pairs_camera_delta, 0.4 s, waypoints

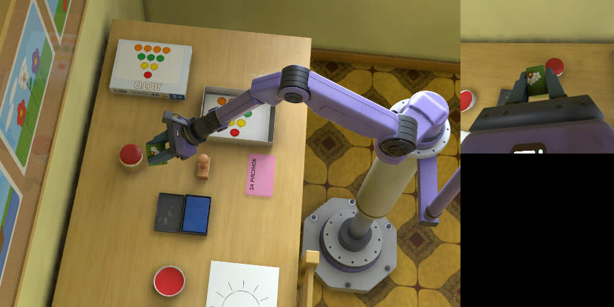R -197 -3 1769, -78 37 51, -15 -89 42, 36. Camera 1749, 3 -43 -90

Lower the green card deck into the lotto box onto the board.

position x=+114 y=-84 z=+44 rotation rx=+0.0 ry=+0.1 rz=-0.1 grip=-3
